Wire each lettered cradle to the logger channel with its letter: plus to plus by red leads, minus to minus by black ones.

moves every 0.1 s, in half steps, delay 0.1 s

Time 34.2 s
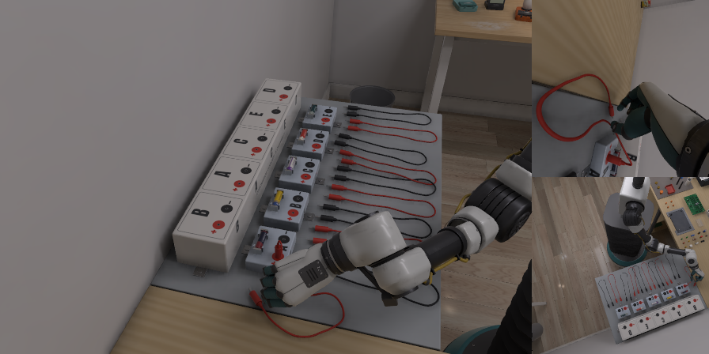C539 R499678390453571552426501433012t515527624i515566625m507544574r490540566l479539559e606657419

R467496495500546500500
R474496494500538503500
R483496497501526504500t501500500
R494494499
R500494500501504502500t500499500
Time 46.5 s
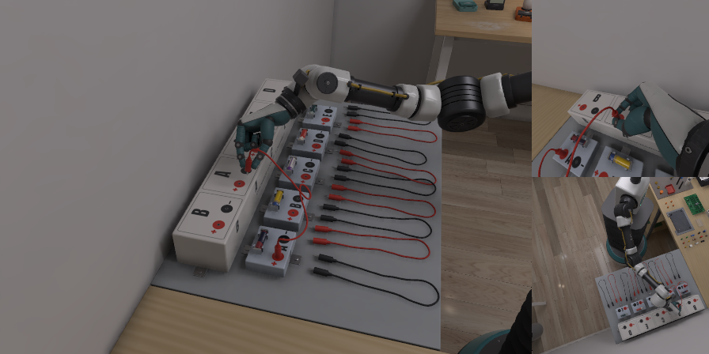C539 R486654456481569430403498524001t515535624i516558626m507545563r490543556l478542551e600631474

R483504483500508493500t502516494i503485494
R491500484t501514495i502486495
Rt501508497i501491497l500500499
Rt501508498i501492498
Rl500499500
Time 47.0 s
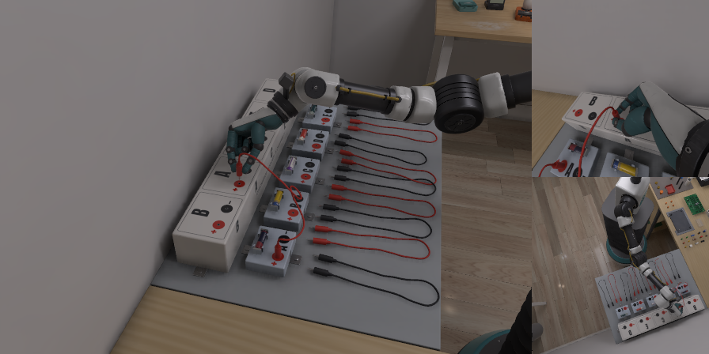C539 R483656454481569430404502528001t515535624i516558626m507545563r490543556l478542551e596628468

Rl500500501
hold
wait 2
R505494496
hold
hold
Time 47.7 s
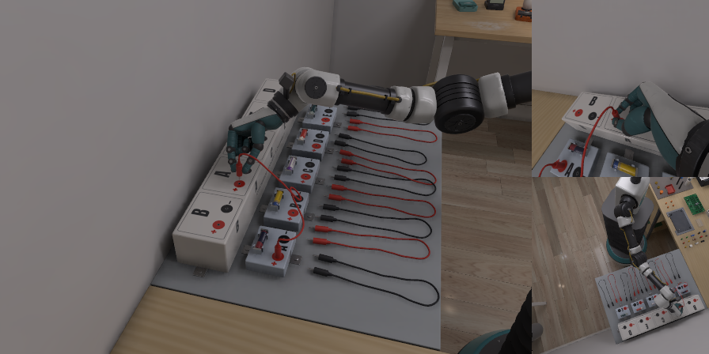C539 R483655453481569431404501528001t515535624i516558626m507545563r490543556l478542552e596629468

hold
R501506502498500497500
R501514504496500495500
R501512502496500495500
R504506499
R506502498
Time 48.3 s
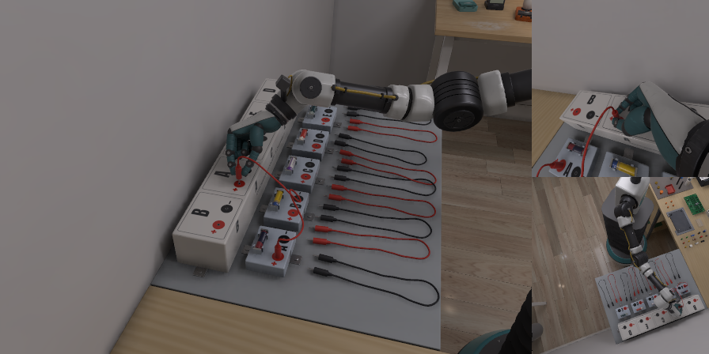C539 R482659454483568429404505528001t515535624i516558626m507545563r490543556l478542552e595625467

R506502498
hold
hold
hold
hold
R507500500500516500500t501510497i501490497m500500501l501500500
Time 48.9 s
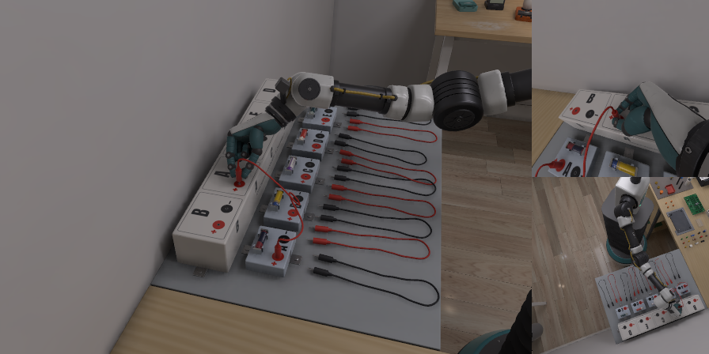C539 R482659454483568429404505528001t515535624i516558626m507545563r490543556l478542552e595626467

R510504497497532500500t502511496i502489496
R512504496497540500500t501513496i502488496m499500500
R511502495500540500500t501515495i502485494
R510502493500540500500t501517494i502483493m500500499
R508502494500534500500t502519493i504481492
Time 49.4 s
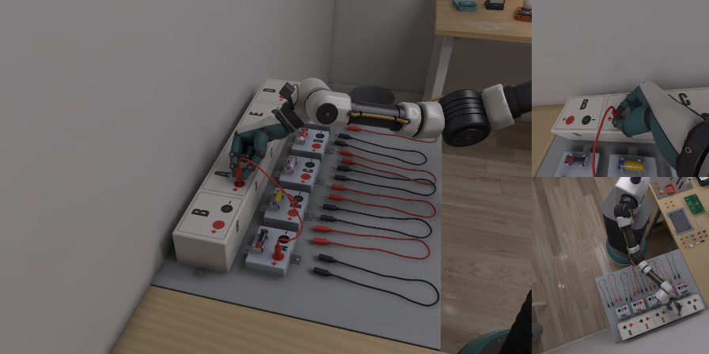C539 R483660454462568437418505556001t516536624i516558626m506545563r490543556l478542551e603640466

R505502496500508500500t502522491i504479491
R500504500500480500500t503524490i504477490
R496502505499464498500l500500499
R496502505499462498500
R497502502500460500500
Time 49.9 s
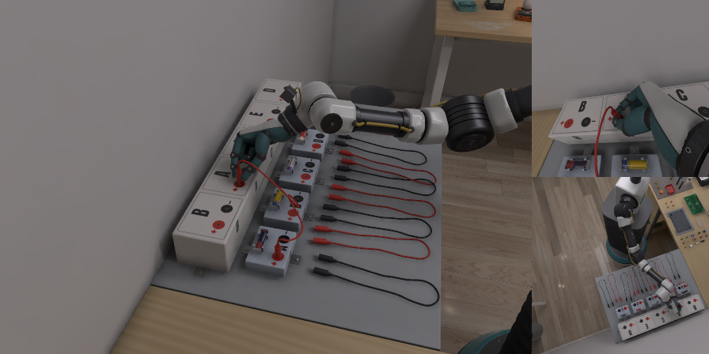C539 R483660454468567433412506548000t516536624i516557626m507545563r490543556l478542551e600635467

R499502498500462500500
R502498499500476500500
hold
hold
hold
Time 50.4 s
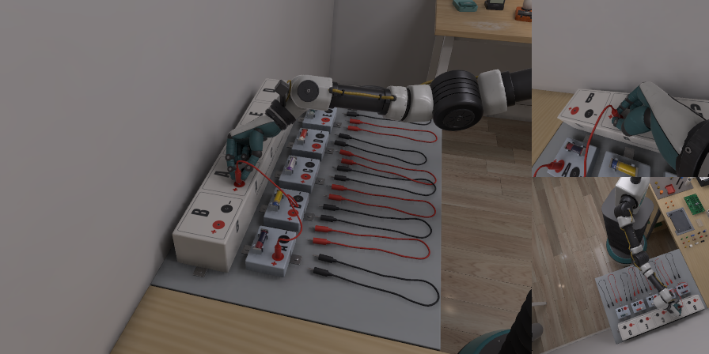C539 R482661454483567428404506528000t516536624i516557626m507545563r490543556l478542551e594625466

hold
hold
R506498498500500500500t501512496i502488496
R506500498t499500500i500499500
Rt500498500i500502500
R504498499t500496500i499504500
